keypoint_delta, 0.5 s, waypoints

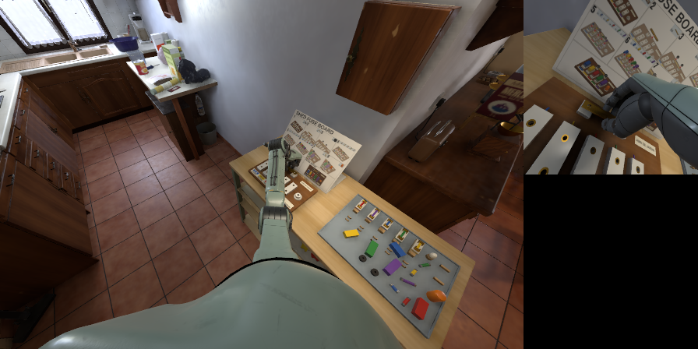R 155 740 688, 0 100 0, 79 0 61, 13, tips 19 39 149, 31 71 150, 8 72 149, -14 51 67. Base. Camera 1614, 0 76 65, 100 0 0

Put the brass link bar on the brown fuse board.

R500501497511501508490500492t502513496i499494499m499494498r500500500 B500500500
